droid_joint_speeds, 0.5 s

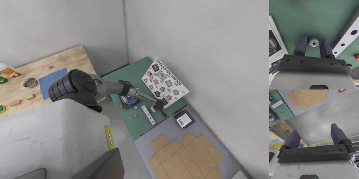R joints 13 122 6 122 127 -89 30, 318 -408 697, 0 0 -100, 0 -100 0, 94. L joints 22 21 -56 72 32 -71 -38, 430 161 22, 1 0 -100, -98 -18 -1, 41. Torso joints 652. Base. Head 70 66. Camera 180 56 918, 14 38 -91, 94 -34 0

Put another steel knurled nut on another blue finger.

[0.00, 0.00, 0.00, 0.00, 0.00, 0.00, 0.00, 0.00, 0.00, -0.01, 0.00, -0.02, 0.00, 0.01, -0.01, 0.86, 0.000, 0.000, 0.000, 0.000, 0.00, 0.00]
